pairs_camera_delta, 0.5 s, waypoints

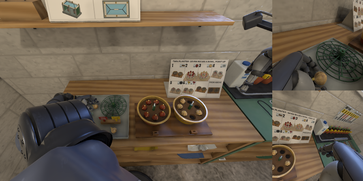R 364 -37 357, 0 68 73, 68 -54 50, 96, tips 15 -12 123, 21 106 124, 4 106 125, -13 107 122, -28 104 102. L -304 115 809, 65 71 27, -45 65 -61, 26, tips 15 -19 125, 15 -75 126, 6 -43 74, -10 -40 66, -21 -39 59. Base. Head 43 47. Camera 699, 0 -68 -74

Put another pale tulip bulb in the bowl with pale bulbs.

R: position x=+0 y=+0 z=+0 | L: position x=+0 y=+0 z=+0 grip=-23 thumb thumb_x=+0 thumb_y=-8 thumb_z=+0 index index_x=+0 index_y=+11 index_z=+0 middle middle_x=+0 middle_y=+0 middle_z=+0 ring ring_x=+0 ring_y=+0 ring_z=+0 little little_x=+0 little_y=+0 little_z=+0 | base forward=+0 left=+0 turn_left=+0.0
